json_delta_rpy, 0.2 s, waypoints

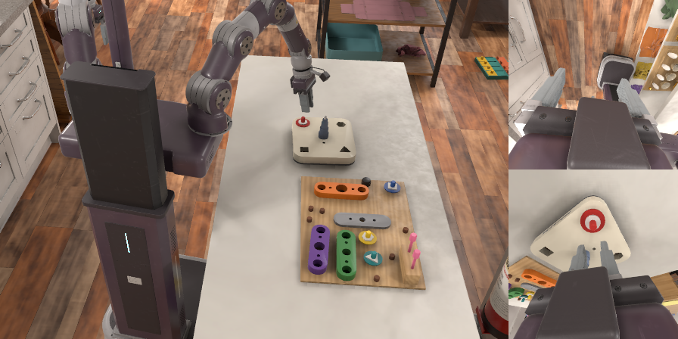R 447 -432 117, -4 -20 -98, 98 -22 0, 27. L 436 354 287, 0 0 -100, 0 -100 0, 94. Base. Camera -1220 -594 1219, 75 16 -64, 22 -98 1

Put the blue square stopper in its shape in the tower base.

{"right": {"position": {"x": -25.1, "y": -31.9, "z": 35.3}, "rotation": {"roll": -2.0, "pitch": 0.9, "yaw": -1.5}}, "left": {"position": {"x": -0.3, "y": 0.2, "z": 0.1}, "rotation": {"roll": 0.1, "pitch": -0.1, "yaw": 0.0}}, "base": {"forward": -0.1, "left": 0.2, "turn_left": 0.0}}
